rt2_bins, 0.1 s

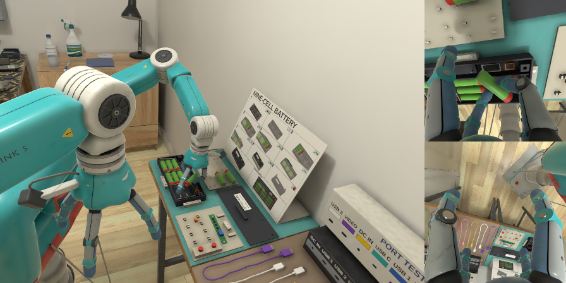R 345 -238 329, 0 0 -100, 0 100 0, 126, tips 0 -73 123, 72 0 123, 0 72 123, -72 0 123. L 436 234 56, -11 5 -99, 89 -44 -12, 13, tips 0 13 123, 76 0 122, 0 -14 123, -77 0 122. Base. Camera 484 -544 699, 1 85 -53, 99 6 11

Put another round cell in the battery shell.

0 128 128 128 128 128 128 0 128 128 128 128 128 128 128 128 128 128 128 128 125 125 128 128 129 158 255 128 128 128 128 128 128 128 128 128 128 128 128 128 128 128
